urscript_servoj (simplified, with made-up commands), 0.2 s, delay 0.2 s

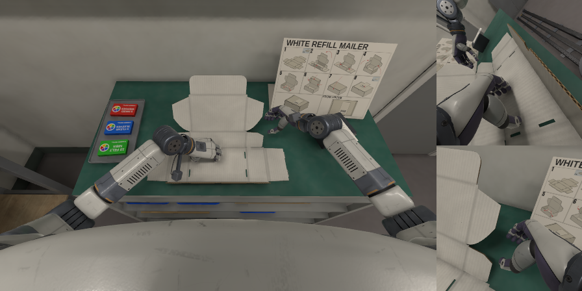R joints 15 39 -27 93 57 -39 21, 570 -203 871, 7 52 -85, 99 5 11, 48, tips 15 15 124, 21 78 125, 4 78 125, -12 79 122, -28 81 109. L joints 17 27 -44 103 47 -62 -47, 440 50 820, 21 4 -98, -9 100 2, 66, tips 15 -6 125, 21 -87 125, 4 -88 126, -13 -88 121, -28 -90 109. Torso joints 790. Base. Head 0 60. Camera 114 1 1485, 50 0 -86, 0 -100 0
right: servoj([0.2600, 0.6871, -0.4723, 1.6206, 0.9961, -0.6762, 0.3654])
right: rq_move(128)
right: set_thumb([0.015, 0.015, 0.124])
right: set_index([0.021, 0.078, 0.125])
right: set_middle([0.004, 0.078, 0.125])
right: set_ring([-0.012, 0.079, 0.122])
right: set_little([-0.028, 0.081, 0.109])
left: servoj([0.2970, 0.4700, -0.7711, 1.8007, 0.8176, -1.0803, -0.8145])
left: rq_move(79)
left: set_thumb([0.015, -0.006, 0.125])
left: set_index([0.021, -0.087, 0.125])
left: set_middle([0.004, -0.088, 0.126])
left: set_ring([-0.013, -0.088, 0.121])
left: set_little([-0.028, -0.090, 0.109])
set_torso([0.790])
set_base([0.000, 0.000, 0.0000])
set_head([0.0013, 1.0461])

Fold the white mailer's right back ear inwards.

right: servoj([0.3229, 0.6454, -0.4970, 1.5178, 1.0491, -0.6679, 0.3003])
right: set_ring([-0.012, 0.079, 0.121])
left: servoj([0.3012, 0.4568, -0.7861, 1.7775, 0.7895, -1.0904, -0.8067])
left: rq_move(68)
left: set_index([0.022, -0.096, 0.125])
left: set_middle([0.004, -0.088, 0.125])
left: set_little([-0.028, -0.089, 0.109])
